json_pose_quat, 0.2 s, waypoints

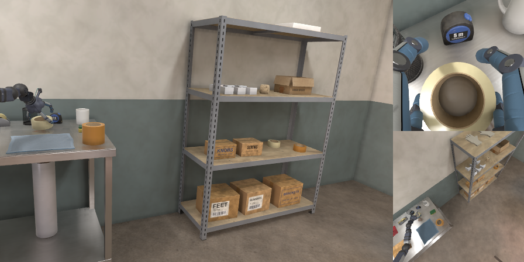R 678 -142 938, 75 -16 -65, -59 -60 -54, 117, tips 0 -63 151, 43 0 150, 13 70 149, -74 -12 148. Base. Camera -1124 -840 1326, 96 -11 -24, -10 -99 7
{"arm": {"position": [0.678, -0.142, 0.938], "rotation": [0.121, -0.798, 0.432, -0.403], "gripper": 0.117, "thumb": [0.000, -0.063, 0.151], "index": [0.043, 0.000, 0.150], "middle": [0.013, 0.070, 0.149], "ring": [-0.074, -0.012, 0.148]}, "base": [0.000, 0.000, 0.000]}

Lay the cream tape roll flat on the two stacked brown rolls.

{"arm": {"position": [0.678, -0.143, 0.970], "rotation": [0.121, -0.795, 0.434, -0.406], "gripper": 0.145, "thumb": [0.000, -0.078, 0.146], "index": [0.078, 0.000, 0.146], "middle": [-0.002, 0.084, 0.144], "ring": [-0.081, 0.002, 0.145]}, "base": [0.000, 0.000, 0.001]}
